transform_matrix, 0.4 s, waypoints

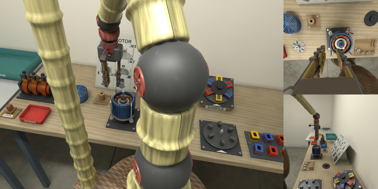R 366 402 1035, 0 0 -100, 38 -93 0, 35. Base. Camera -208 -71 1614, 65 37 -66, 52 -85 4
matrix: 0.927 0.375 0.000 0.366 0.375 -0.927 0.000 0.402 0.000 0.000 -1.000 1.035; gripper: 0.035
base: 0.000 0.000 0.000

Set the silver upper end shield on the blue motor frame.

matrix: 0.927 0.375 0.001 0.366 0.375 -0.927 0.001 0.402 0.002 0.000 -1.000 1.036
base: -0.027 0.064 0.001
